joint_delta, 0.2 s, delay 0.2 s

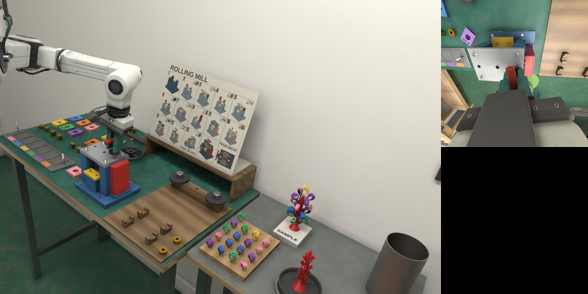R joints -64 79 100 118 -72 -96 -73, 676 55 190, -4 15 -99, 29 -94 -16, 17. Torso joints 569. Base. Camera 179 -851 741, 66 59 -46, 71 -70 12

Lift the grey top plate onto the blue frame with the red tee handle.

R474491495506498519521483 B500500500
